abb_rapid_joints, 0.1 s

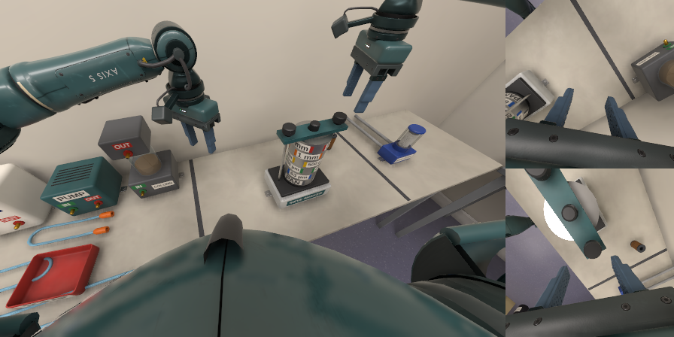R joints 128 53 -115 94 112 -95 134, 464 -299 348, 2 0 -100, 99 -12 2, 65. L joints 93 27 -83 97 -85 99 -145, 448 81 258, -1 1 -100, 59 81 0, 50. Torso joints 427. Base. Head -7 50. Camera 106 -9 550, 64 -8 -77, -12 -99 0
T_ROB_R: MoveAbsJ [128.4,53.0,-114.7,94.4,111.9,-94.8,134.4], vmax, fine, tool0;
T_ROB_R: g_MoveTo 65.3;
T_ROB_L: MoveAbsJ [93.5,27.2,-82.9,97.5,-85.3,98.8,-145.0], vmax, fine, tool0;
T_ROB_L: g_MoveTo 50.4;
Set_torso [426.8];
Set_base [0.0,0.0,0.0];
Set_head [-6.9,49.9];

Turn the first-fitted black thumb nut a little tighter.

T_ROB_R: MoveAbsJ [133.9,59.0,-115.5,97.8,112.4,-99.6,132.7], vmax, fine, tool0;
T_ROB_R: g_MoveTo 79.6;
T_ROB_L: MoveAbsJ [93.4,27.1,-82.9,97.5,-85.4,98.7,-145.0], vmax, fine, tool0;
Set_base [0.0,-0.1,0.0];
Set_head [-7.0,49.9];
